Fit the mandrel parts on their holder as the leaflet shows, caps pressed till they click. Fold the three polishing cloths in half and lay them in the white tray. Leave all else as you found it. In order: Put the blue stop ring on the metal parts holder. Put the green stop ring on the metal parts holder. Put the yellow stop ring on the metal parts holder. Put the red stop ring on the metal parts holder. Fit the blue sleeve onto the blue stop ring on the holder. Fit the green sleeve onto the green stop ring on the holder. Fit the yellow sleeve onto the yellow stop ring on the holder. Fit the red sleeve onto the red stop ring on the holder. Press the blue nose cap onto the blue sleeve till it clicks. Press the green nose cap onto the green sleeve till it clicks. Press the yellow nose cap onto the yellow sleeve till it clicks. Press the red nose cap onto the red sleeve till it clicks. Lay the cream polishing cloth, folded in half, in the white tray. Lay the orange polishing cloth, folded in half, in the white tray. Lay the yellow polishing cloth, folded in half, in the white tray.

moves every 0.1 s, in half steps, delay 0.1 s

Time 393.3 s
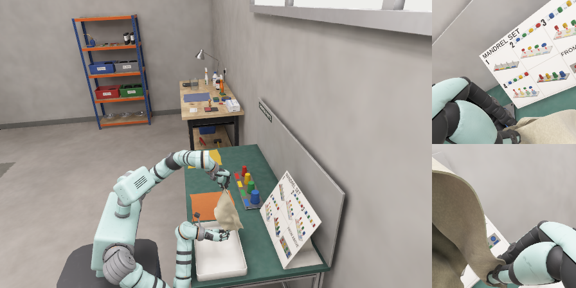C527 R504744503572531562565500424000t513535606i518543606m504541606e446787448 L503691519500600500417500444000t511469604i517457605m503455605e440677559

R492474479491480508500e501498498 L489504513500510500500
R492474479491478508500 L489506513500510500500
R492474479491478508500 L489506513500510500500
R492474479491478510500 L489506513500510500500
R494472479489478509500e526478492 L489508513500510500500
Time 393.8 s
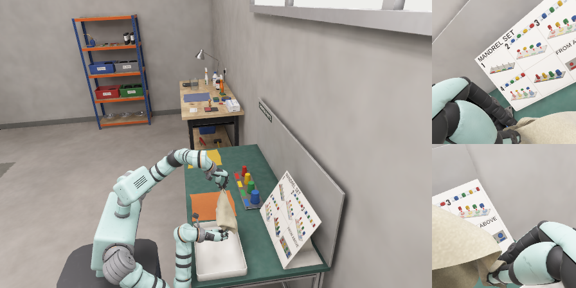C527 R502738498556541572579499439000t513535606i518543606m504541606e446787448 L501694523501600500413501451000t511469604i517457605m503455605e440678567

R495472482485478506500e530474486 L489508513499510502500
R497476484484480505500e526474498 L491508514499508502500
R496476486483482507500e525474508 L492508512500508500500
R496476486483482507500 L492510512500508500500
R497476489483482507500 L492510510500510500500
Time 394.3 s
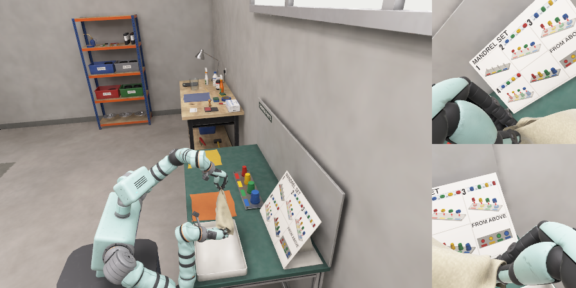C527 R501733493540554574589498454000t513535606i518543606m504541606e453780449 L499697526500600500409500459000t512469604i517457605m503455605e441680575

R499498502500500500500 L501492498500498500500
hold
R497498497 L498494493500496500500
hold
hold
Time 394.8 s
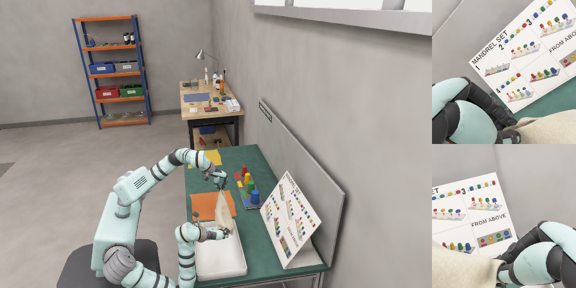C527 R501733493540553575589498454000t513535606i518543606m504541606e453780449 L499697526500600500409500459000t512469604i517457605m503455605e441680575

hold
hold
hold
hold
hold
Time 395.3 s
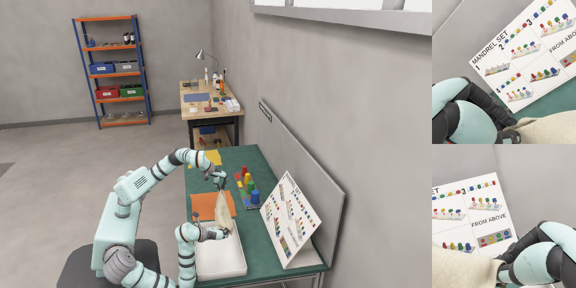C527 R501733493540553575589498454000t513535606i518543606m504541606e453780449 L499697526500600500409500459000t512469604i517457605m503455605e440680575

hold
hold
hold
Re512488462
Re527468418
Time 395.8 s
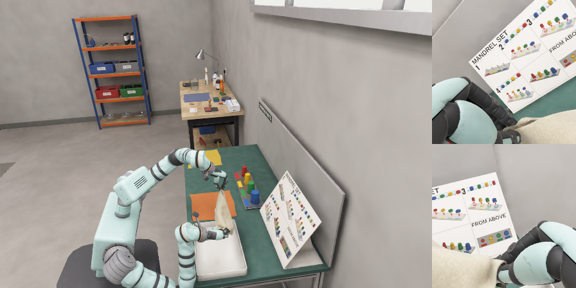C527 R501733493540553575589498454000t513535606i518543606m504541606e453780449 L499697526500600500409500459000t512469604i517457605m503455605e440680575

R499494497e529452398
Re524440399
Re519432401
R496496501e514424410
Re510418417
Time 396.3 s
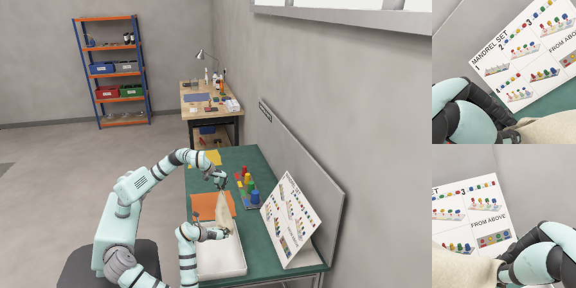C527 R501733493540554574589498454000t513535606i518543606m504541606e459767424 L499697526500600500409500459000t512469604i517457605m503455605e441680575

Re505412426
Re501414439
Re497444463
hold
hold
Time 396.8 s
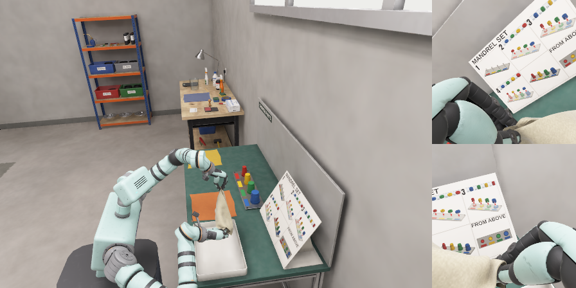C527 R501733493540553574589498454000t513535606i518543606m504541606e460746407 L499697526500600500409500459000t512469604i517457605m503455605e440680575

hold
hold
R496494501 L496492501
R494480500e495490503 L493480502501500498500e486476498
R494462500e489476503 L491464501e472448495
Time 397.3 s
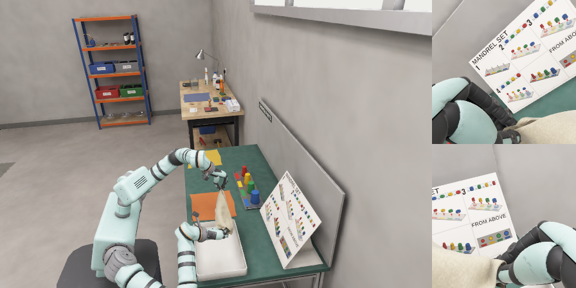C527 R501733493540554575589498454000t513535606i518543606m504541606e460746407 L499696526500600500409500459000t512469604i517457605m503455605e440680575

R492448499499500497500e482464505 L487448500e470436490
R491442501e482462509 L489442501e473438485
R495444503e484464510 L496444501e480446485
R499454502e483470507 L501456503e487456487
R502460501e481472506 L503462503e490460491
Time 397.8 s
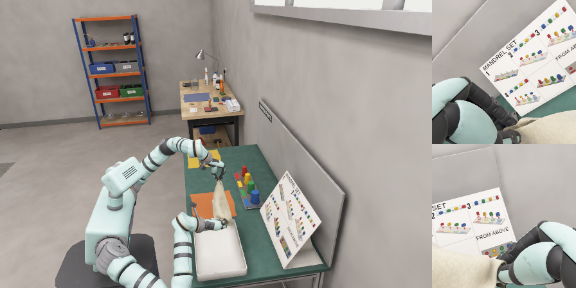C527 R500718493540553574589497454000t513535606i518543606m504541606e456735408 L497682525501600500409501459000t512469604i517457605m503455605e432663572

R501462503e480474508 L501462503e490460491
R499460502e482474511 L499458502e490460491
R497462501e481480513 L499462502e493464489
R499470502e479488512 L499472502e496468492
R501488503499500502500e482502515 L503488503e501482496
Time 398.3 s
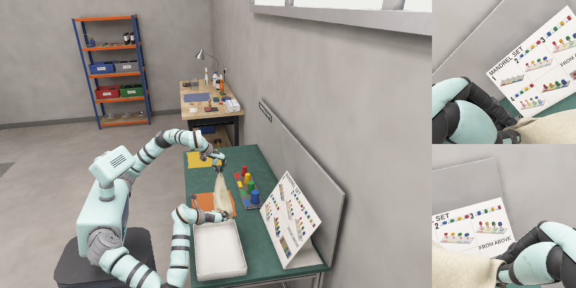C527 R501708493540554574589497454000t513535606i518543606m504541606e451728411 L498672526501600500409501459000t512469604i517457605m503455605e428651570

Re492512512
hold
L499498502
hold
hold
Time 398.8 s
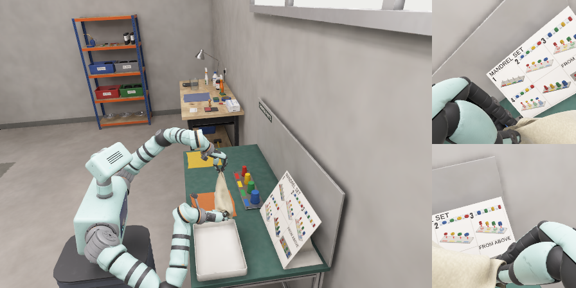C527 R502708493540554574589498454000t513535606i518543606m504541606e449729413 L500672526501600500409501459000t512469604i517457605m503455605e428649569

hold
hold
hold
L497496501
hold
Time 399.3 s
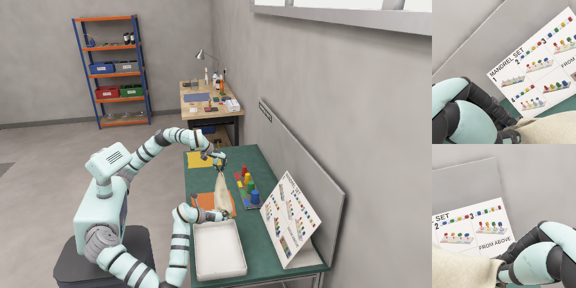C527 R501708493540554574589498454000t513535606i518543606m504541606e449728413 L499672526501600500409501459000t512469604i517457605m503455605e428648570

hold
hold
hold
hold
hold
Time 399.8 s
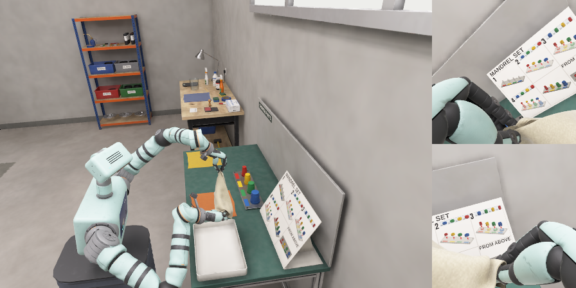C527 R501708493540554574589498454000t513535606i518543606m504541606e449728413 L499672526501600500409501459000t512469604i517457605m503455605e428648569

hold
hold
hold
hold
hold
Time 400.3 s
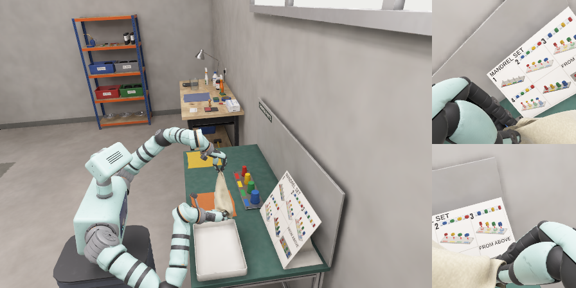C527 R501708493540554574589498454000t513535606i518543606m504541606e449728413 L499672526501600500409501459000t512469604i517457605m503455605e428648569

hold
hold
hold
hold
R498494499497498501500 L496502505499504502500
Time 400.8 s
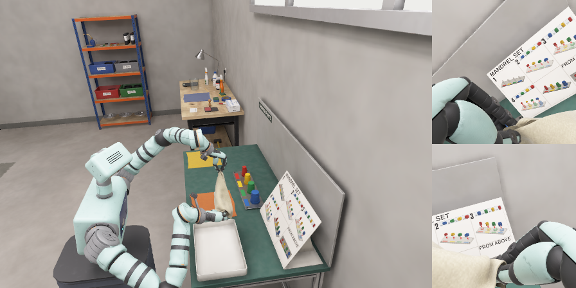C527 R501708493540554574589498454000t513535606i518543606m504541606e449728413 L499672526501600500409501459000t512469604i517457605m503455605e428648569

R498490499495494503500 L494508511499506502500
R499484497491490503500 L493514517500508500500
R499480496489488503500 L491520520500512500500
R497476495486486504500 L490524524498516499500
R497476495484484505500 L490530524497516501500
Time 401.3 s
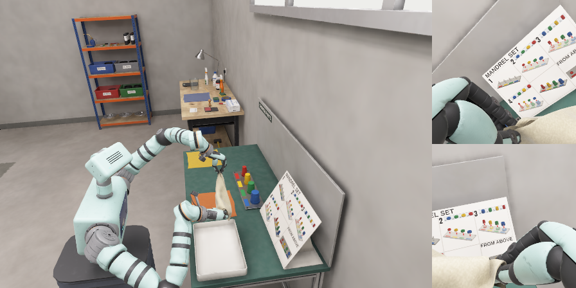C527 R501705492532560573592497461000t513535606i518543606m504541606e450724411 L498676529500600500406500466000t512469604i517457605m503455605e428650575

R500474494482484505500 L491532520497516501500
R500474494482484505500 L494532517496516501500
R500476494482484505500 L494528513490512499500
R500476494484484505500 L495524509482506496500
R499474496484484505500 L496522507478504495500
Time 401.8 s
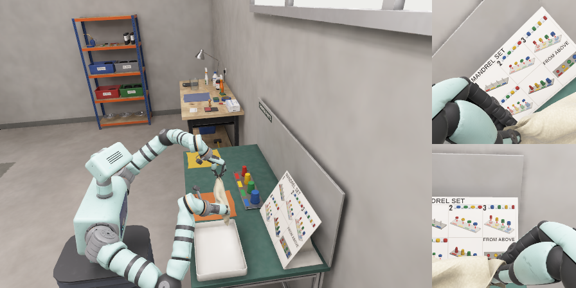C527 R502700490518573565597497476000t513536606i518543606m504541606e452714410 L497685533501600494402500479000t512469604i517457605m503455605e428657588

R499474496482484505500 L496524505478506497500
R499474496482484505500 L497524503478506497500
R499474496482484505500 L497524501478504495500
R499472497482486505500 L498524499478504495500
R501468498480488502500 L499524497480506498500
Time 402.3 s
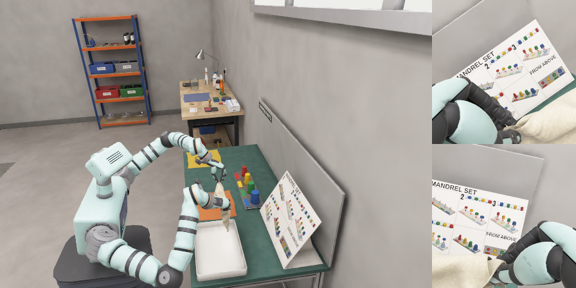C527 R502694488505584554600499492000t513536606i518543606m504541606e454705411 L497692533504596474401500483000t512469604i517457605m503456605e427665598

R500466500481488500500 L499524496480506498500
R501464503480488498500 L500524494478504495500
R501462503480488498500 L501524490478502495500
R501460504479488500500 L502522488478500497500
R501462504479488500500 L501520484478500497500
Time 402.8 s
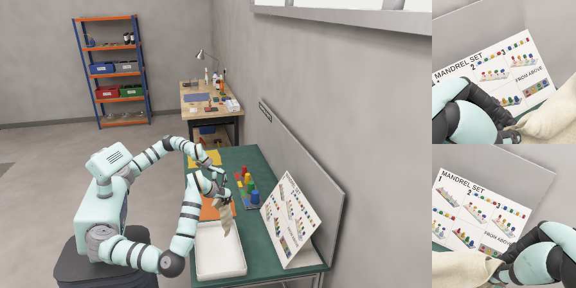C527 R503686488500593537600499504000t513536606i518543606m504541606e456693416 L498700531506589455401500487000t512469604i517457605m503456605e426674605

R501464504480490498500 L502520482478500497500
R502464507480490498500e505468535 L502520480478500497500
R501464511478492497500e506466546 L502520480478500497500
R501460515478496495500 L502520480478500497500
R502456520478498495500 L502518482478500495500
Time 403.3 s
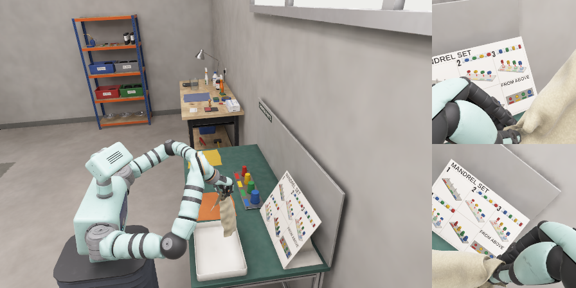C527 R504676489498598517599500513000t513536606i518543606m504541606e458682425 L499705525508578438401499487000t512469604i517457605m503456605e427682607

R502462520480500496500 L500518481480500496500
R501466517484500497500 L501514484482500496500
R501474511488500498500 L500510487486500498500
R499480508490500497500 L499506491492500499500
L498502493496500499500
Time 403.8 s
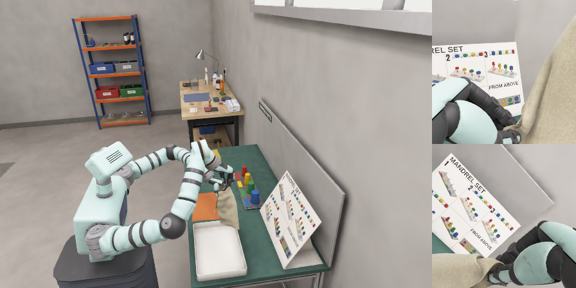C527 R505668494500600502599500513000t513536606i518543606m504541606e457671436 L500710521509567426401500487000t512469604i517457605m503456605e428690608

hold
hold
hold
hold
hold
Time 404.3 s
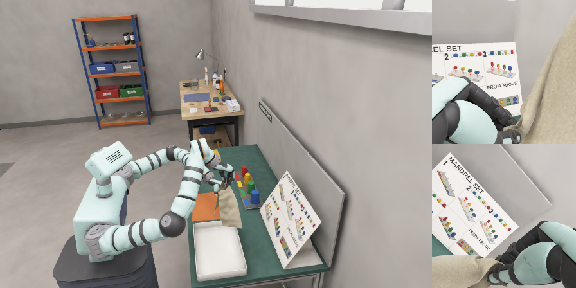C527 R505668494501600500599499513000t513536606i518543606m504541606e457669438 L500710520510566425401500487000t512469604i517457605m503456605e428692608

hold
hold
R497496497 L499498497
hold
hold
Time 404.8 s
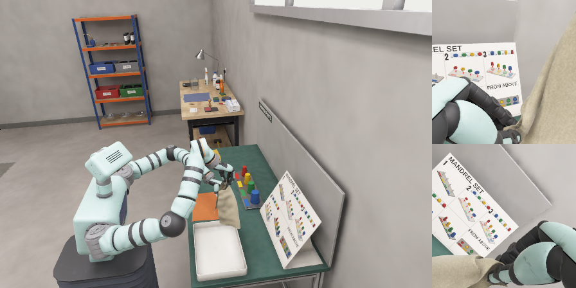C527 R505667494501600501599499513000t513536606i518543606m504541606e457669438 L500710520510566425401500487000t512469604i517457605m503456605e428692608

hold
hold
hold
hold
hold
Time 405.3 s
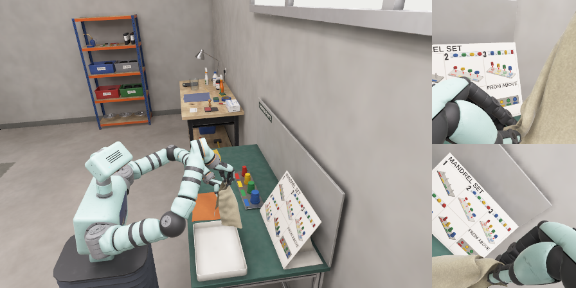C527 R505667494501600501599499513000t513536606i518543606m504541606e457669438 L500710520510566425401500487000t512469604i517457605m503456605e428692608

hold
hold
hold
hold
hold
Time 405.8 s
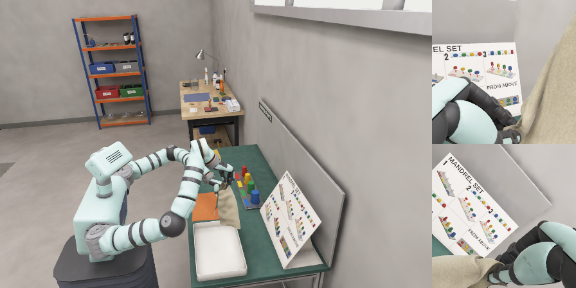C527 R505667494501600501599499513000t513536606i518543606m504541606e457669438 L500710520510566425401500487000t512469604i517457605m503456605e428692608

hold
hold
hold
hold
Lt502486495i500510496m501504498
Lt501499499i501497500m500494500
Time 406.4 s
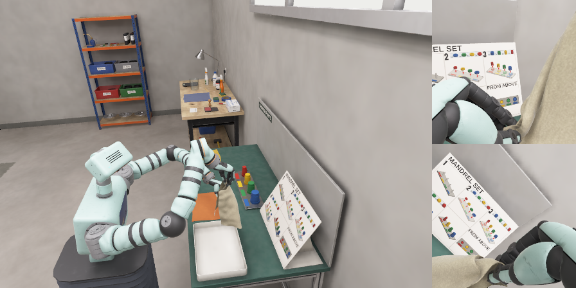C527 R505667494501600501599499513000t513536606i518543606m504541606e457669438 L500710520510566425401500487000t512469604i517457605m503456605e428692608

Lt501515501i501481501m500482501
Lt500524501i500477500m500474500
Lt500526501i500473499
Lt500515500i500485499
Lt500505499
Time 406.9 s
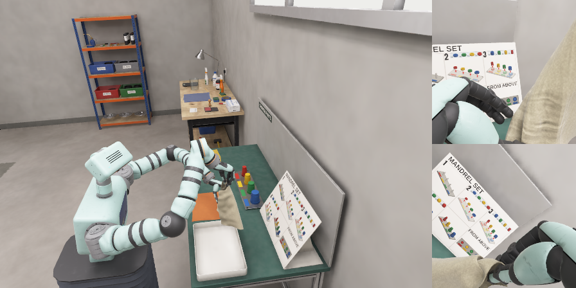C527 R505667494501600501599499513000t513536606i518543606m504541606e457669438 L500710520510566425401500487041t513488605i518435606m503433606e428692608

Li500499500
hold
hold
hold
hold
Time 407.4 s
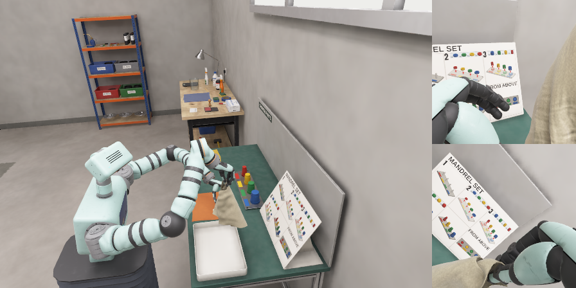C527 R505667494501600501599499513000t513536606i518543606m504541606e457669438 L500710520510566425401500487052t513493604i518428605m503428605e428692608

hold
hold
L498494499
L497492503
L496490507
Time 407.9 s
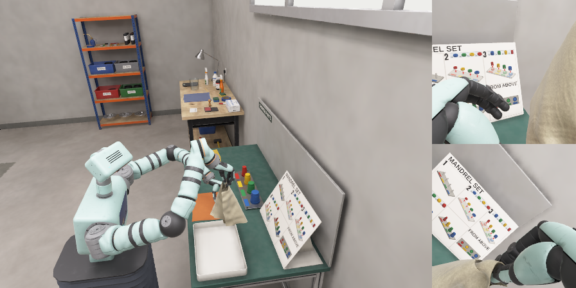C527 R505667494501600501599499513000t513536606i518543606m504541606e457669438 L501710520510566425401500487052t513493604i518428605m503428605e428691608

L494486513
L495482515
L495482515
L495484515
L496486511
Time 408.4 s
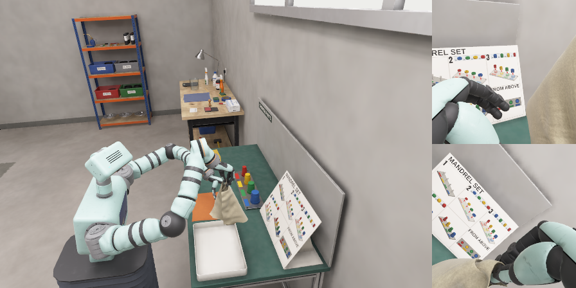C527 R505667494501600501599499513000t513536606i518543606m504541606e457669438 L500707523510566425401500487052t513493604i518428605m503428605e426690610

L496490507
hold
L498496499
hold
hold
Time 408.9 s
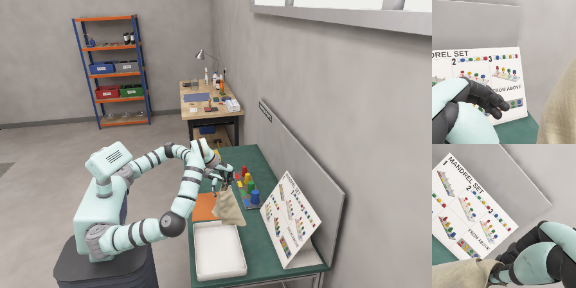C527 R505667494501600501599499513000t513536606i518543606m504541606e457669438 L500705525510566425401500487052t513493604i518428605m503428605e425689611

hold
hold
hold
hold
hold
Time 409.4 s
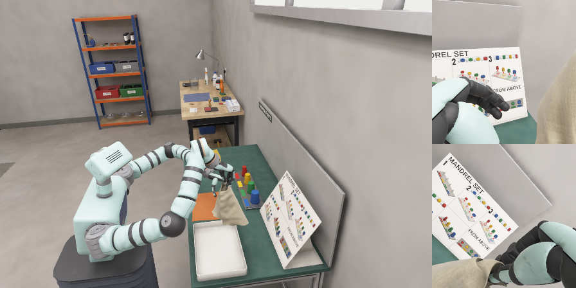C527 R505667494501600501599499513000t513536606i518543606m504541606e457669438 L500705525510566425401500487052t513493604i518428605m503428605e425689611

hold
hold
hold
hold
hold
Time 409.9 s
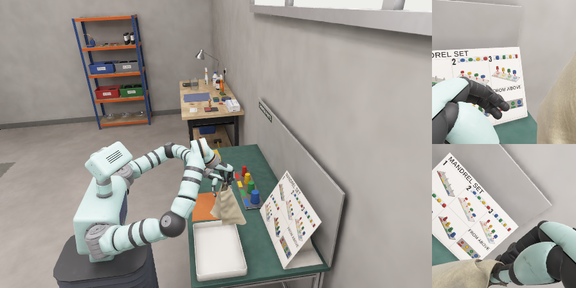C527 R505667494501600501599499513000t513536606i518543606m504541606e457669438 L500705525510566425401500487052t513493604i518428605m503428605e425689611

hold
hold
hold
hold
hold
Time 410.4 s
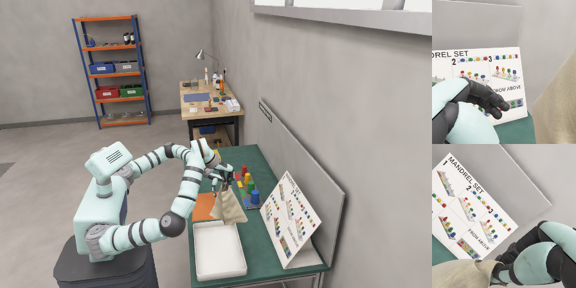C527 R505667494501600501599499513000t513536606i518543606m504541606e457669438 L500705525510566425401500487052t513493604i518428605m503428605e425689611

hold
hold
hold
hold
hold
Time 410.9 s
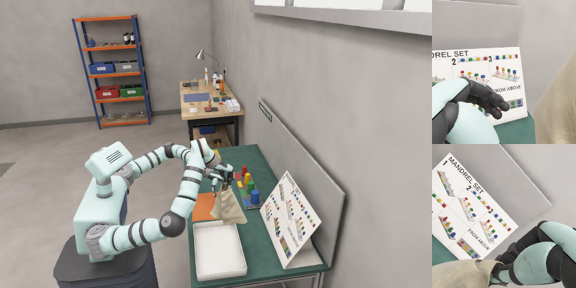C527 R505667494501600501599499513000t513536606i518543606m504541606e457669438 L500705525510566425401500487052t513493604i518428605m503428605e425689611

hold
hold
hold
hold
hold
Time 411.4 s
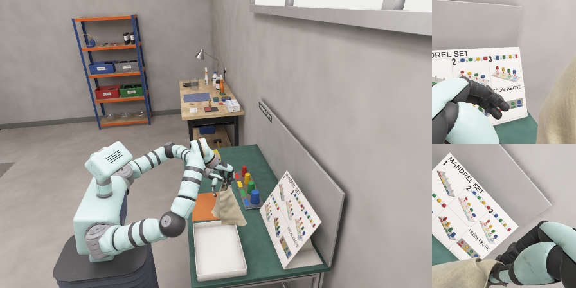C527 R505667494501600501599499513000t513536606i518543606m504541606e457669438 L500705525510566425401500487052t513493604i518428605m503428605e425689611

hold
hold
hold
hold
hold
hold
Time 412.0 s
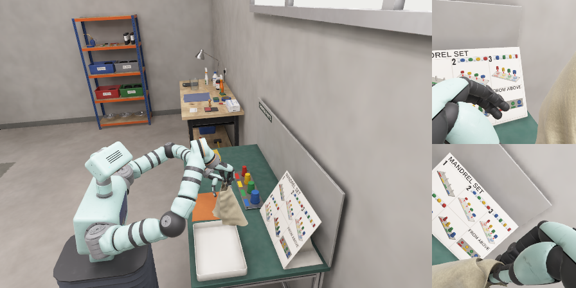C527 R505667494501600501599499513000t513536606i518543606m504541606e457669438 L500705525510566425401500487052t513493604i518428605m503428605e425689611

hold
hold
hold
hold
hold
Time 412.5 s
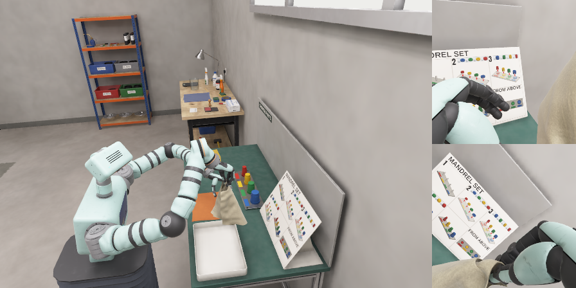C527 R505667494501600501599499513000t513536606i518543606m504541606e457669438 L500705525510566425401500487052t513493604i518428605m503428605e425689611

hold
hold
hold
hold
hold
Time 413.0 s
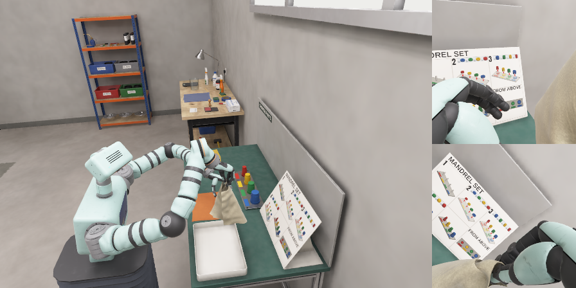C527 R505667494501600501599499513000t513536606i518543606m504541606e457669438 L500705525510566425401500487052t513493604i518428605m503428605e425689611

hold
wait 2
Rt501520493i498487495m500494497
Rt501518494
Rt501517494i499488495
Rm501495497
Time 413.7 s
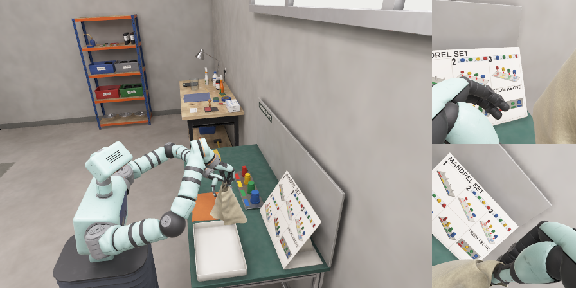C527 R505667494501600501599499513000t512536605i515544606m503540606e457669438 L500705525510566425401500487052t513493604i518428605m503428605e425689611

Rt502516494
hold
Ri500488495
Rt501516495
hold
